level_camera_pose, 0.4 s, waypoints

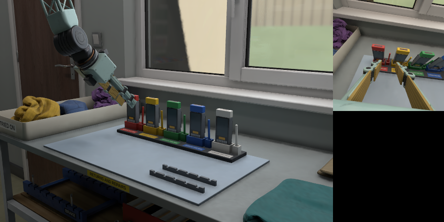R -166 271 1403, 47 71 53, 76 -1 -65, 55. Base. Camera 439, 0 22 98, 100 0 0
R458568601547571553576499435055 B500500500

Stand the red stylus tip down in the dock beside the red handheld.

R456564598547571553575500434095
